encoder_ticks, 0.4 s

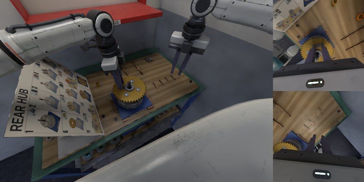R joints 114 71 -105 109 100 -95 -93, 409 -364 173, 0 0 -100, -76 -65 0, 24. L joints 96 -3 -92 67 100 -86 -43, 470 -92 138, -4 -10 -99, 93 -38 0, 24. Torso joints 338. Base. Head -24 52. Camera 139 -30 500, 57 -25 -79, -40 -92 0
3343,2860,850,3291,3181,972,985,24,3136,2019,1002,2813,3187,1072,1562,24,338,0,0,2048,1778,2637

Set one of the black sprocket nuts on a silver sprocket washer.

3343,2861,850,3292,3180,972,986,24,3174,2021,1013,2808,3218,1048,1559,24,339,0,0,2048,1779,2637
